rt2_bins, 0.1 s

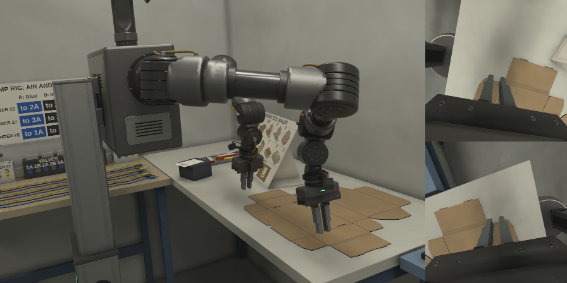R 460 -340 71, 0 -20 -98, -100 7 -1, 14. L 460 91 72, 0 21 -98, 100 7 1, 14. Base. Camera -185 -1114 540, 39 90 -21, 91 -41 -7

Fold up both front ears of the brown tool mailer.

0 128 128 119 128 128 128 222 128 128 119 128 128 128 223 128 128 128
